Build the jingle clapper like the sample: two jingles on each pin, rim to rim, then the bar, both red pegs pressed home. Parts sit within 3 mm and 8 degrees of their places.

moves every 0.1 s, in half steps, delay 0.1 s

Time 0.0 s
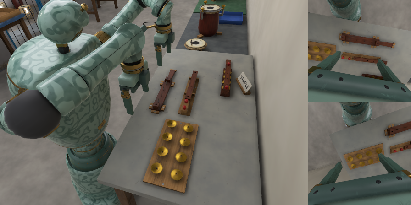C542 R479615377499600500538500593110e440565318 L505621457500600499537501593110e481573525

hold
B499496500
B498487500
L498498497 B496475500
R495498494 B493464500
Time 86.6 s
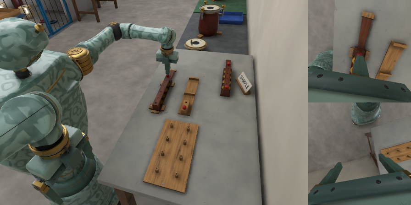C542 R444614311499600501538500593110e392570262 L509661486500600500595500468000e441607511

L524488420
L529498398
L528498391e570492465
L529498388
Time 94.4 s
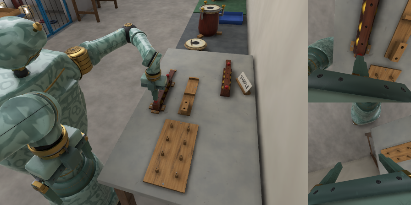C542 R444614311499600501538500593110e392570262 L492662432500600500595500468000e462606499

L498524501
L498528501
L498524501
L498524501
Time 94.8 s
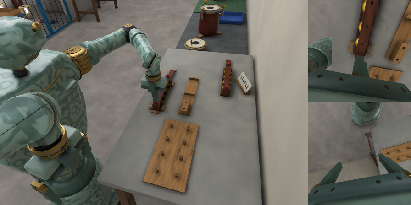C542 R444614311499600501538500593110e392570262 L492664432501600500595499468000e462606499

hold
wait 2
L498508501
L498492501
L498478501
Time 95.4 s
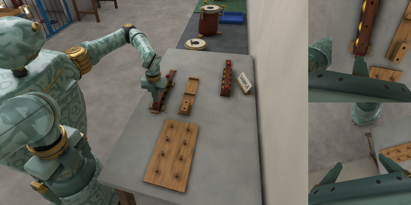C542 R444615311499600501538500593110e392570262 L492664432500600500595500468000e462607499

L497462500499500498540
L497450500500500500540
L500444500500500500540
L503442500500500500533e502476499
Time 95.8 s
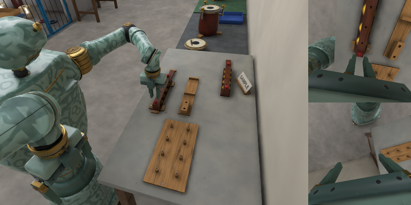C542 R444614311499600501538500593110e392570262 L491657432500600500595500468037e462605499

L500444500
L500456500
L500474500
L500488500
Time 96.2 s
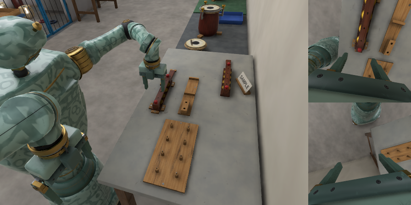C542 R444614311499600501538500593110e392569262 L492645432500600500595500468070e462601498

hold
hold
hold
hold
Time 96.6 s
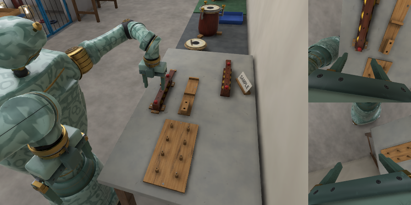C542 R444614311499600501538500593110e392569262 L492644432500600500595500468070e463600498

L498500501
hold
hold
hold
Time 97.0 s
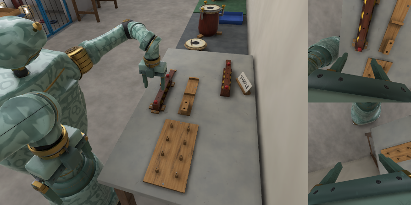C542 R444614311499600501538500593110e392569262 L492644432500600500595500468070e463600498

hold
hold
hold
hold
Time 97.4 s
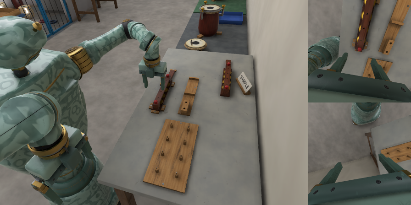C542 R444614311499600501538500593110e392569262 L492644432500600500595500468070e463600498

done
